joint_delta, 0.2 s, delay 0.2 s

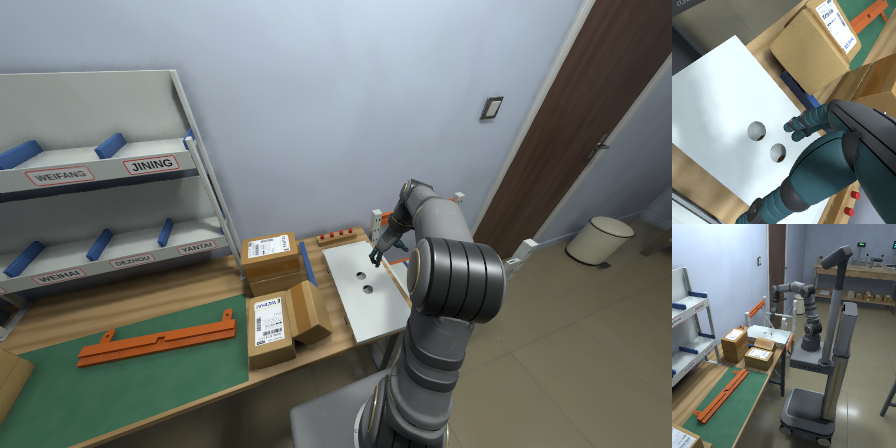R joints 38 13 8 97 14 74 -123, 402 -177 212, 6 -38 -92, 7 92 -38, 81, tips 13 -10 103, 18 89 104, 3 89 105. Torso joints 527. Base. Camera 20 131 711, 74 -26 -63, -33 -94 0

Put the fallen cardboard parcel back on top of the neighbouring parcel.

R500501500499500500500500t500500500i500500500m500500500 B492621499
